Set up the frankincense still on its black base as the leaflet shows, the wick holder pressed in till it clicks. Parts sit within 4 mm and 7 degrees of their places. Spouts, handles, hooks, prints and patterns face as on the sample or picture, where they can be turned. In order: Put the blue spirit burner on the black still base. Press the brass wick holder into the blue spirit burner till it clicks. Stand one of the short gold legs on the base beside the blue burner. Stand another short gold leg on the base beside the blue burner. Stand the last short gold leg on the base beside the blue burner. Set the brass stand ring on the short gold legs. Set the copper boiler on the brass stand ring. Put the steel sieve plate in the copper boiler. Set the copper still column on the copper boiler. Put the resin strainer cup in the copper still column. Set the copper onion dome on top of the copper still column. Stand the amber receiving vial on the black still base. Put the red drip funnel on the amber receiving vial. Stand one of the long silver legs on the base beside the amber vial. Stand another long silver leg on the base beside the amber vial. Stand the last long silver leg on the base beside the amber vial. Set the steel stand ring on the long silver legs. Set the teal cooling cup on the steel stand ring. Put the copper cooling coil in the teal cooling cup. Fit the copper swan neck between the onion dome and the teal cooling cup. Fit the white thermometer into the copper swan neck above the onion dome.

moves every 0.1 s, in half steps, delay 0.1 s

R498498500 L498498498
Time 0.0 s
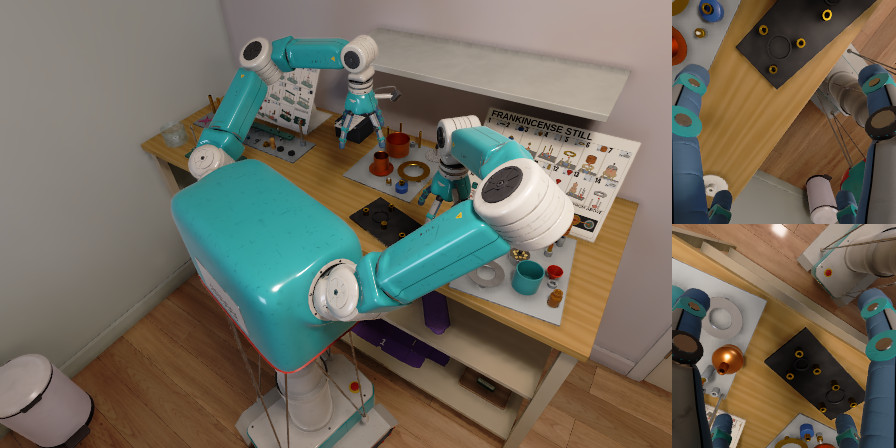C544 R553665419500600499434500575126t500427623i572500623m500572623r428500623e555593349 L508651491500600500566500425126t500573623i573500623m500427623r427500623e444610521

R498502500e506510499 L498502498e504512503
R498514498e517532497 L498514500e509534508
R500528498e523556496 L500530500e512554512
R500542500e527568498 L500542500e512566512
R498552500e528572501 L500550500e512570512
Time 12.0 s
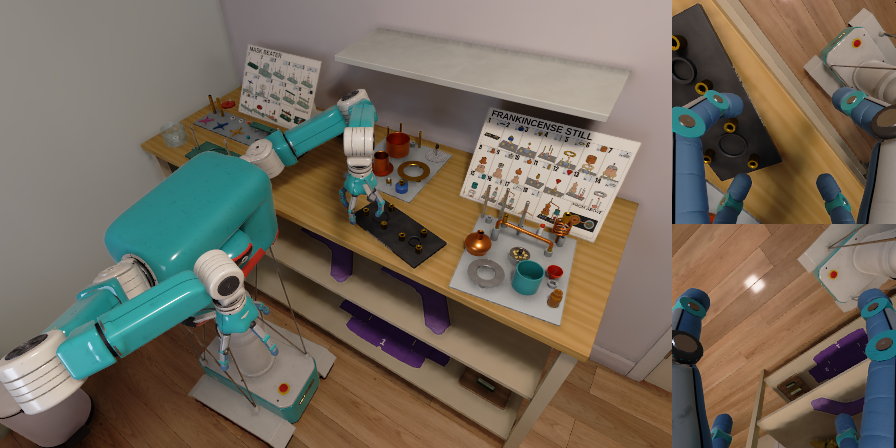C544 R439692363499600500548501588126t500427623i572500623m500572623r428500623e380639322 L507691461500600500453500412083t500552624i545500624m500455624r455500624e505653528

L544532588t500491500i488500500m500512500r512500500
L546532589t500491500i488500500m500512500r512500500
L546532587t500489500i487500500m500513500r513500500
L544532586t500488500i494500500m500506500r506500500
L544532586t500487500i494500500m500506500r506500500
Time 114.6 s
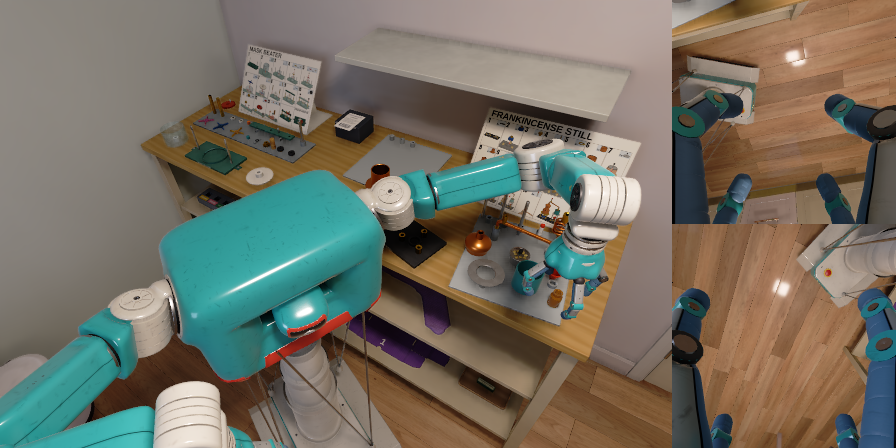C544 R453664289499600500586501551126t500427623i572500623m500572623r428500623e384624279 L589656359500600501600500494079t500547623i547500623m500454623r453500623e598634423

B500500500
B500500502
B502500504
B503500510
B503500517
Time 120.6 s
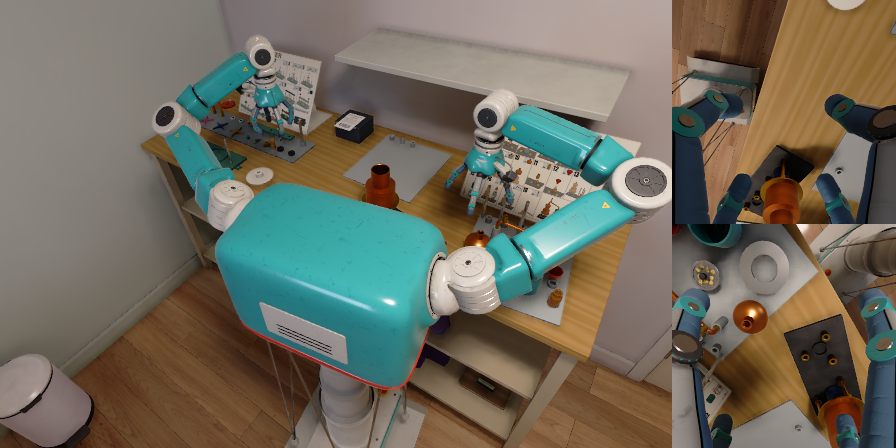C544 R575665440500600499410501544126t500427623i572500623m500572623r428500623e622624387 L443656516499600500451500587079t500547623i547500623m500454623r453500623e384635488

hold
hold
hold
hold
R504508501500494500500t500508500i492500500m500492500r508500500 L490496496 B502498524
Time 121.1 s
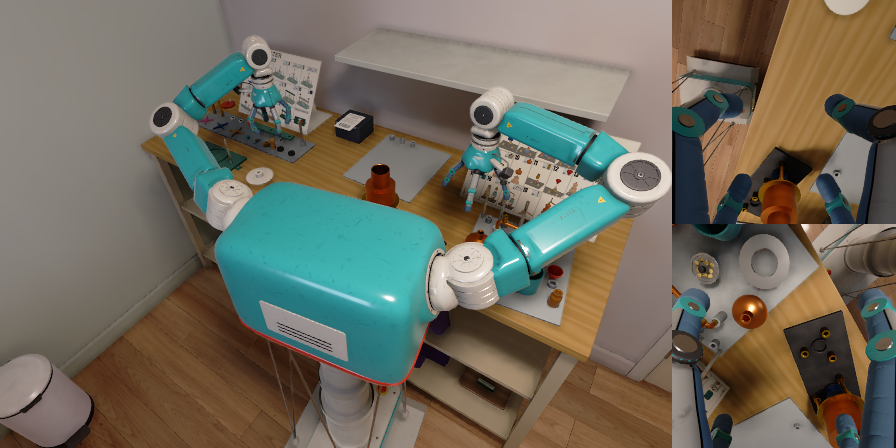C544 R576664440501600499411501546126t500427623i572500623m500572623r428500623e621623386 L444656517499600500452500588079t500547623i547500623m500454623r453500623e386635491

R511520510500488500500t500512500i488500500m500488500r512500500 L482498497500496500500
R527536509500482500500t500511500i489500500m500489500r511500500 L484500497
R551548488500480500500t500509499i490500499m500490499r510500499 L503496492
R566562479502478500500t500506500i490500500m500489500r510500500 L518496501500502500500
R572570482502474500500t500505500i489500500m500489500r511500500 L517498507500504500500
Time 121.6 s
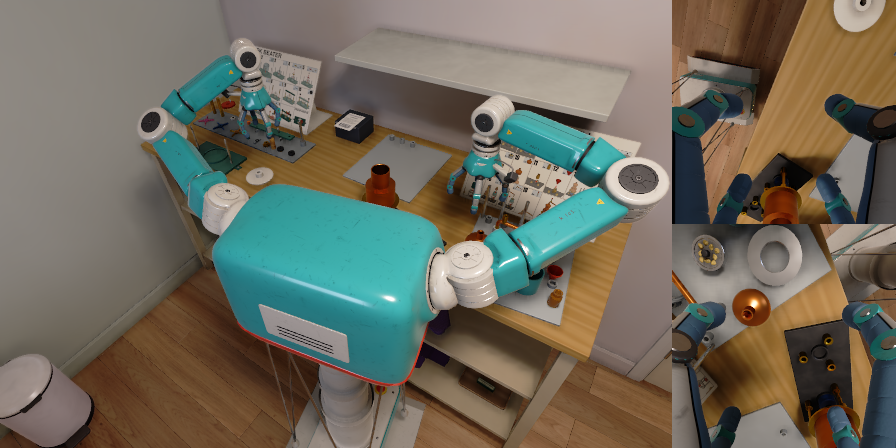C544 R579672444500600499405501530106t500440623i560500624m500560624r440500624e624628389 L436656514499600500446500584079t500547623i547500623m500454623r453500623e379634484

R567570485500472500500t500505500i488500500m500488500r512500500 L508498503
R567570487500470500500t500506500i489500500m500489500r511500500 L502498498
R566572491502470498500t500508500i489500500m500489500r511500500
R563572496502470498500t500508500i488500500m500488500r512500500
R559574500500470500500t500509500i488500500m500488500r512500500
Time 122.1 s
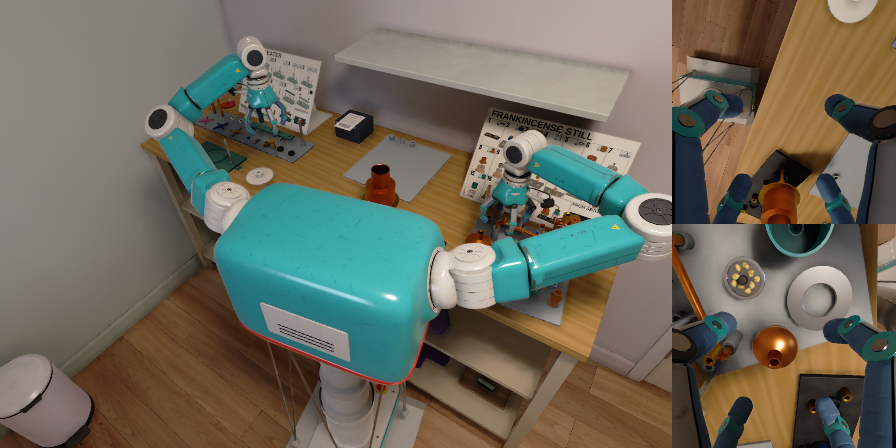C544 R599693440500600500400500504081t500449623i544500623m500544623r456500623e630638375 L439656516499600500448500586079t500547623i547500623m500454623r453500623e382635487

R553574501500470500500t500508500i488500500m500488500r512500500 L498498500
R545568497502474498500t500511500i487500500m500487500r513500500 L496496497
R533556495502480498500t500512500i487500500m500487500r513500500
R521538493t500512500i488500500m500488500r512500500e501506496
R509524493500496500500t500513500i494500500m500494500r506500500 L498498498
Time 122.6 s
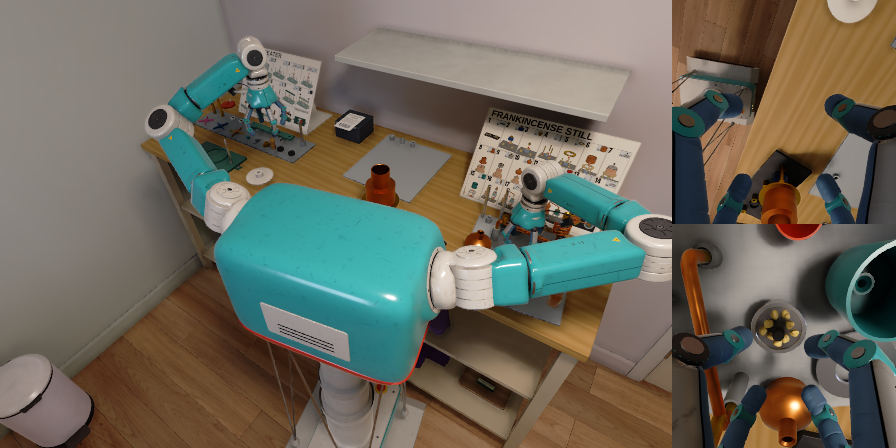C544 R613712440500600500402500479050t500464623i527500624m500527624r473500624e631645371 L439656516499600500448500586079t500547623i547500623m500454623r453500623e382635487

R505510497t500513499i495500499m500496499r505500499
Rt500502499i495500498m500495498r505500498
Rt500504498i490500496m500490496r510500496
R498496500t500501500i499500500m500499500r501500500
Rt500505499i497500499m500497499r503500499
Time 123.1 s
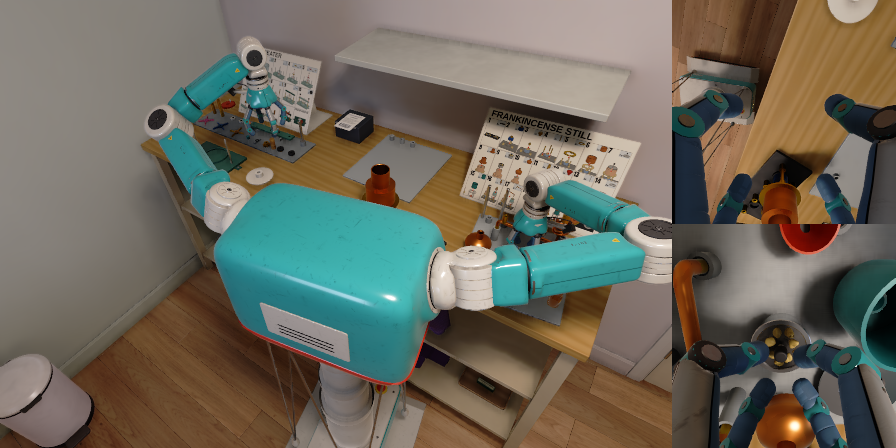C544 R614716439500600500403500477028t500476622i517500622m500517622r483500622e631645371 L439656516499600500448500586079t500547623i547500623m500454623r453500623e382635487

Rt500507498i494500497m500494497r506500497
R498494500t500501501i503500501m500503501r497500501
Rt500499501i501500501m500501501r499500501
Rt500501500i498500500m500498500r502500500
Rt500501501i504500502m500504502r496500502
